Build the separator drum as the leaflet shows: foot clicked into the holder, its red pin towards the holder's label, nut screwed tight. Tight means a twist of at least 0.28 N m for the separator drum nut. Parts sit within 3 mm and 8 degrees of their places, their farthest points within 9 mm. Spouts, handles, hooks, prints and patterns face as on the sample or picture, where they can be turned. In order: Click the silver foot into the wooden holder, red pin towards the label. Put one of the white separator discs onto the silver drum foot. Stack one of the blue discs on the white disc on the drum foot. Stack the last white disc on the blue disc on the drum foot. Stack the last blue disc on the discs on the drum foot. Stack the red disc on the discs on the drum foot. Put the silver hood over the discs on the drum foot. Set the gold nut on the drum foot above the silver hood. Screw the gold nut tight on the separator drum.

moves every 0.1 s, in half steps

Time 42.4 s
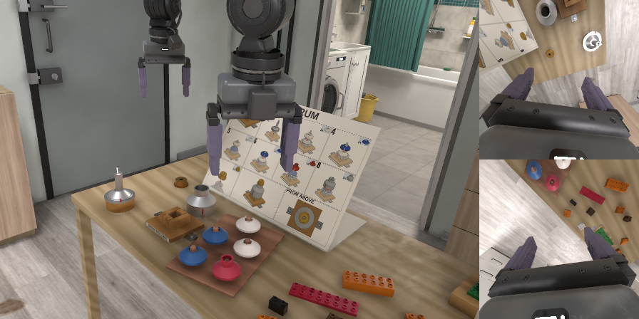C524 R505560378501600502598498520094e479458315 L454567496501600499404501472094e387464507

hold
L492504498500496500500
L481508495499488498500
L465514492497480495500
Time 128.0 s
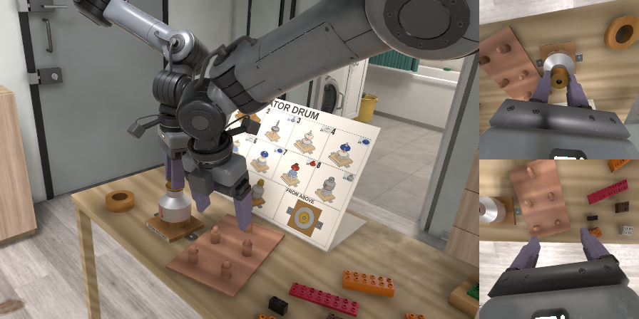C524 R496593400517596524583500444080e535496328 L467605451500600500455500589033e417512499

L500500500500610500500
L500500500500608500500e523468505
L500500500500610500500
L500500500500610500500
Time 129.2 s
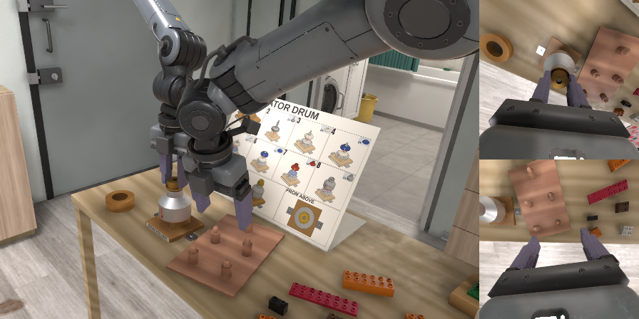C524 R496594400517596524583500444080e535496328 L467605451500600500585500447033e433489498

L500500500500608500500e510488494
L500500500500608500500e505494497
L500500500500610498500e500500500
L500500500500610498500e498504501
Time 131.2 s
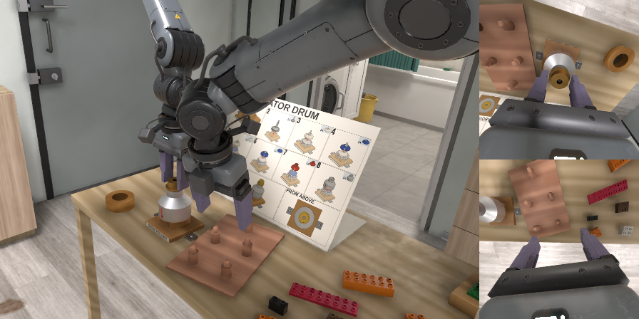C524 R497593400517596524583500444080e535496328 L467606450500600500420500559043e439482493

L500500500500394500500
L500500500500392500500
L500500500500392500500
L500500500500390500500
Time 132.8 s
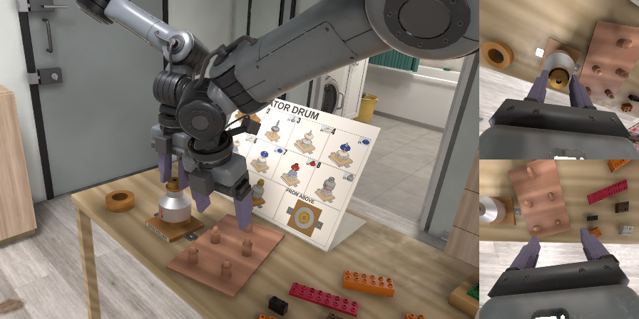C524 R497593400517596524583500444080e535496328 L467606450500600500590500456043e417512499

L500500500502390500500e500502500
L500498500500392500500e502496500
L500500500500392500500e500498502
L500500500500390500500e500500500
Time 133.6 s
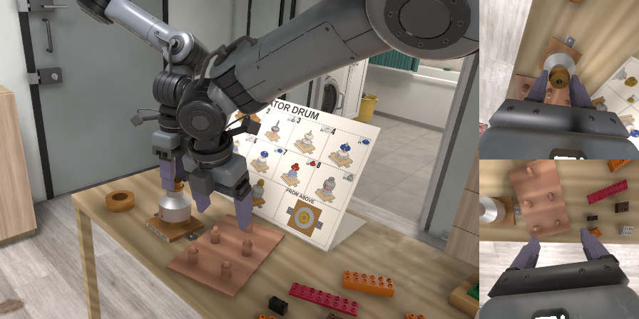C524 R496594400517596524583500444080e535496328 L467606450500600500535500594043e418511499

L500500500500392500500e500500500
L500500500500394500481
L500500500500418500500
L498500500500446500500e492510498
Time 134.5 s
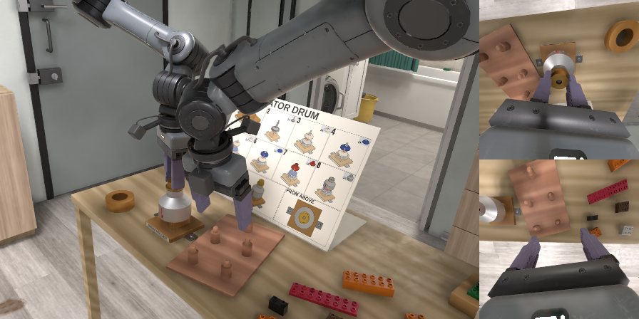C524 R496593400517596524583500444080e535496328 L467606451500600500451500587032e416514498

L502500500500546500490
L502500500500594500500
L500500498500610500500
L500500500500608500500e523466507
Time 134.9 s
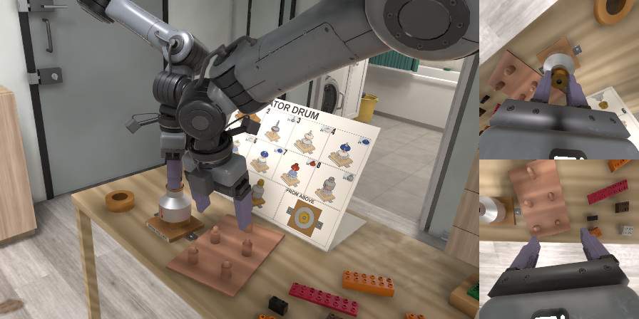C524 R496593400517596524583500444080e535496328 L467606451500600500505500600031e419510499

L500500500500608500500
L500500500500610500500
L500500500500610500500e524464502
L500500500500610500500
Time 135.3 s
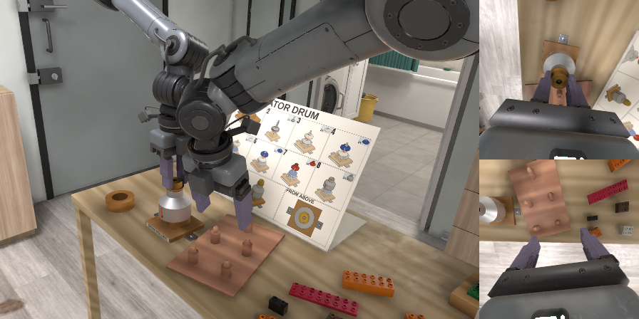C524 R496593400517596524583500444080e535496328 L467606451500600500577500564031e424503500

L500500500500610500500
L500500500500610500500e528462494
L500500500500608500500
L500500500500608500500
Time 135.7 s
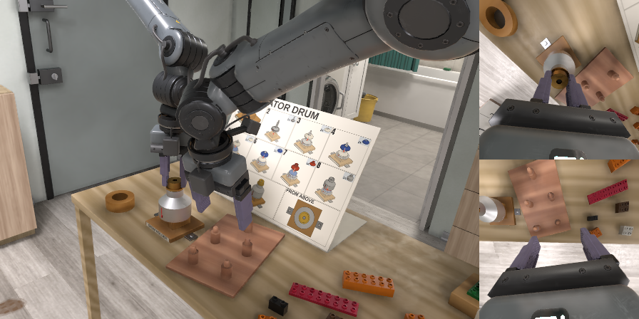C524 R496593400517596524583500444080e535496328 L467606451500600500600500496031e429495499

L500500500500610500500e530462486
L500500500500610500500
L500500500500610500500e514482491
L500500500500610500500e503500497
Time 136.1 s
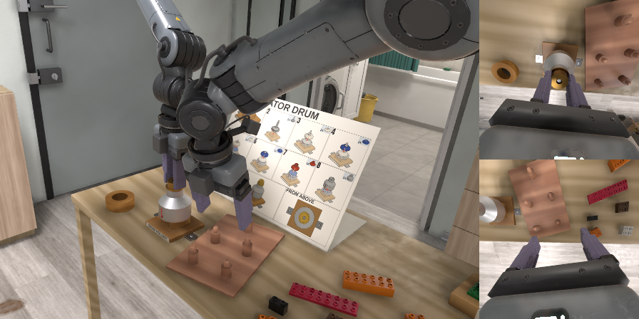C524 R497593400517596524583500444080e535496328 L467606451500600500565500424031e434488497

L500500500500610500500e498504501
L500500500500610500500e500502500
L500500500500610500500e500500500
L500500500500610500500e500502498
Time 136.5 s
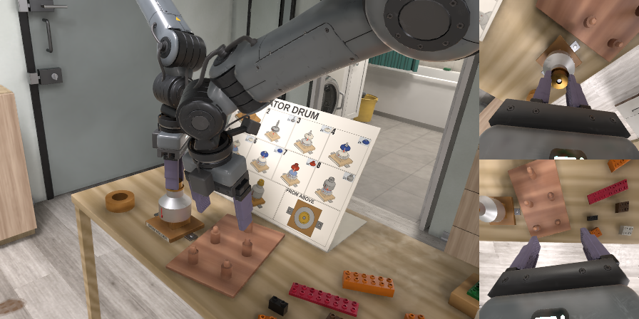C524 R496593400517596524583500444080e535496328 L467606451500600500476500403031e434488497

L500500500500608500500e498502501
L500500500500608500500e500500500
L500500500500610500500e500498500
L500500500500610500500e502496499
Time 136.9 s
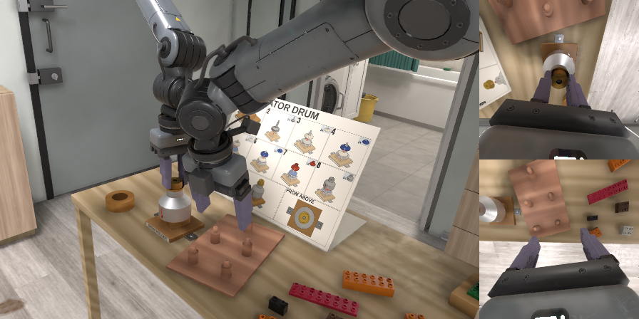C524 R497593400517596524583500444080e535496328 L467606451500600500412500452031e434488497

L500500498500610500500e507490496
L500500498500610500500
L500500498500610500500
L500500498500606500512
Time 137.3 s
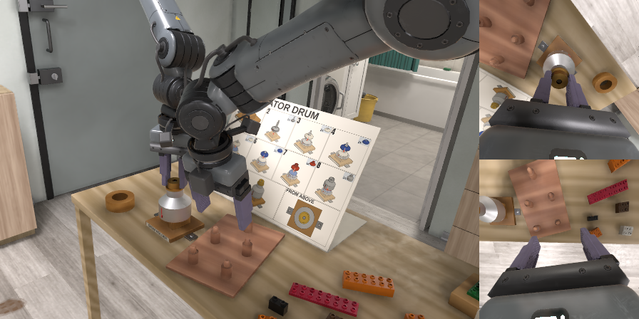C524 R496593400517596524583500444080e535496328 L467606451500600500403500522031e438484494

L500500500500582500500
L500500500500554500500
L500500500500528500500
L500500500500502500500
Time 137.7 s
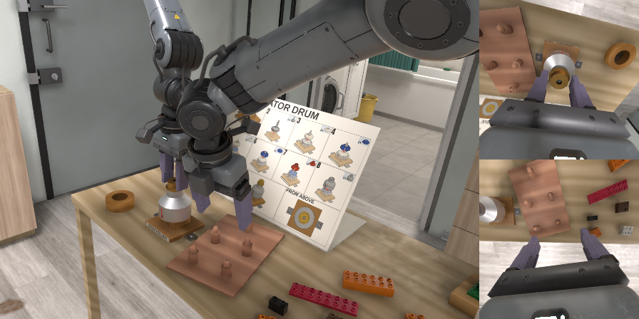C524 R497593399517596524583500444080e535496328 L467606450500600500429500571043e441479491

L500500500500456500500
L502500500500414500500
L500500502500398500500
L500500500500396500500
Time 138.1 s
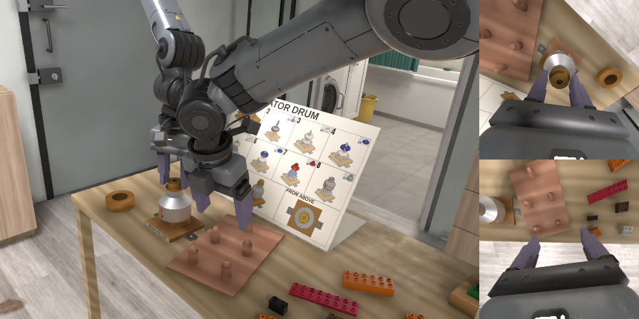C524 R497593400517596524583500444080e535496328 L467606451500600500403500525043e437484495

L500500500500396500500
L500500500500394500500
L500500500500394500500
L500502500500394500500
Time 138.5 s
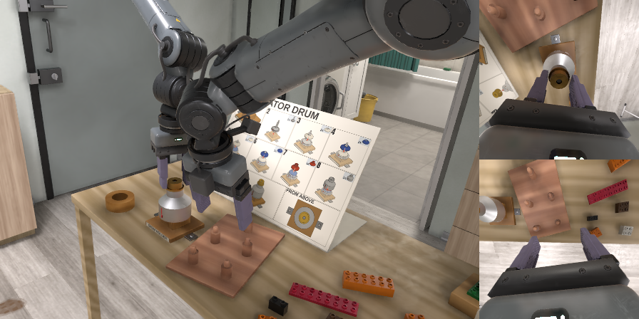C524 R497593400517596524583500444080e535496328 L467606450500600500415500448043e431493498

L500502500500396500500
L500500500500396500500
L500500500500396500500
L500500500500396500500
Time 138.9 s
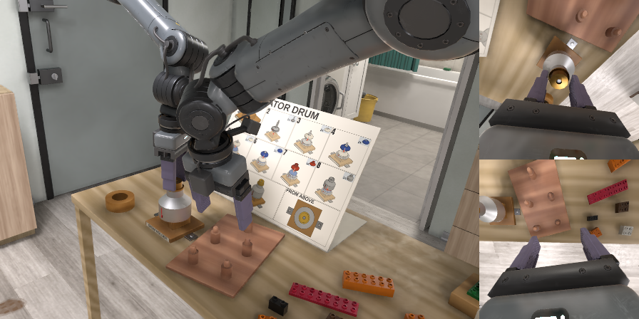C524 R497593400517596524583500444080e535496328 L467606451500600500477500403043e425501500

L500500500502394500500
L500500500502394500500
L500500498500396500500
L500500500500396500500
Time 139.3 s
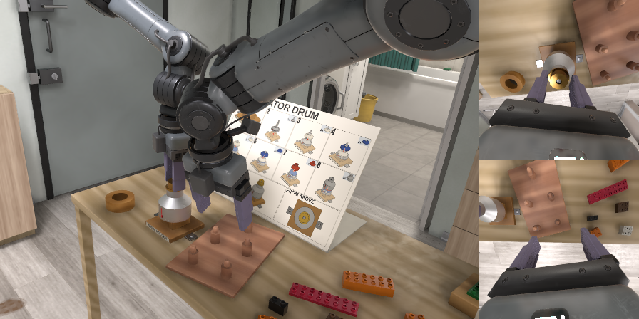C524 R497593400517596524583500444080e535496328 L467606450500600500554500416043e420509499

L500500500500396500500
L500502500500394500500e492512498
L500502500500394500500e498502500
L500500500500396500500e502496500
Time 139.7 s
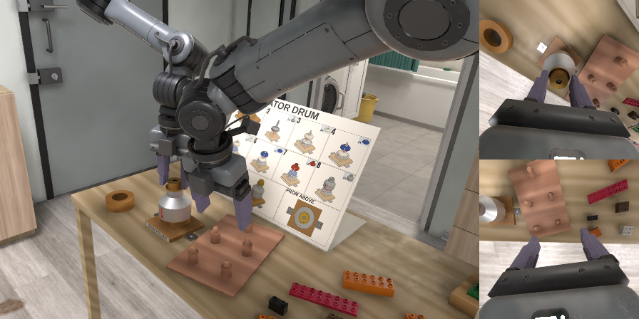C524 R496593400517596524583500444080e535496328 L467606450500600500598500481043e417512499

L500500500500396500500e498502500
L500500500500396500500e500500500
L500500500500396500500e500500500
L500498500500394500500e502500500
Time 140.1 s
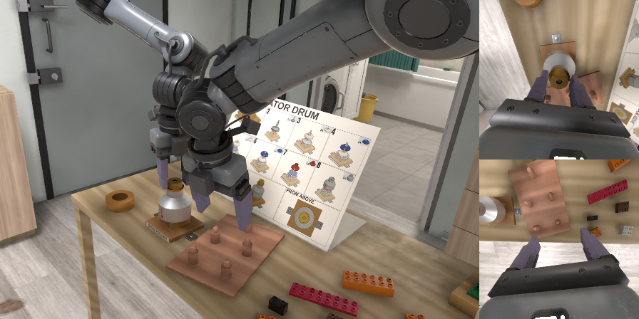C524 R497593400517596524583500444080e535496328 L467606451500600500583500556043e417512499

L500500500500394500500e502498500
L500500500500400500480e500500500
L500500500500422500500
L500500500500448500500e500502500
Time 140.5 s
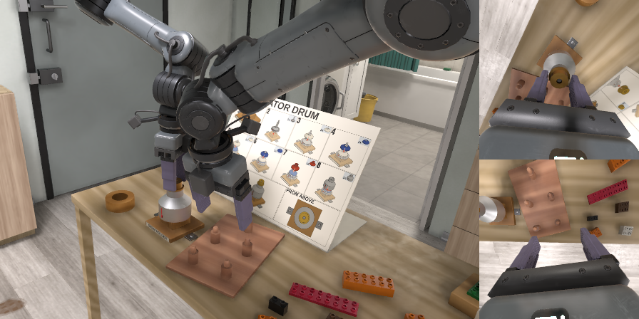C524 R497593400517596524583500444080e535496328 L467606450500600500525500597043e417513498

L500500500500474500500
L500500500500492500500
hold
hold
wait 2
